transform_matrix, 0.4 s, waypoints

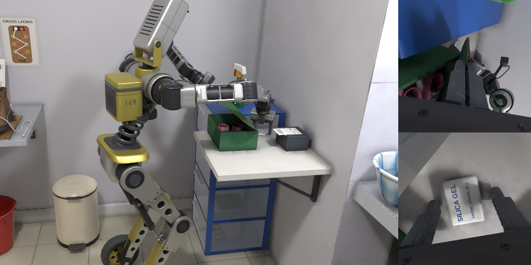R 619 -92 20, 27 21 -94, 61 -79 0, 67. L 454 71 178, 75 -33 -57, 51 -27 82, 2. Base. Camera -587 -1498 722, 48 80 -37, 87 -49 5
right matrix: 0.746 0.609 0.269 0.619 0.572 -0.793 0.208 -0.092 0.341 -0.001 -0.940 0.020; gripper: 0.067
left matrix: 0.427 0.506 0.749 0.454 0.904 -0.267 -0.334 0.071 0.031 0.820 -0.572 0.178; gripper: 0.002
base: 0.000 0.000 0.000

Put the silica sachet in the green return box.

right gripper: 0.036
left matrix: 0.429 0.502 0.751 0.455 0.903 -0.268 -0.336 0.071 0.032 0.822 -0.568 0.178; gripper: 0.000
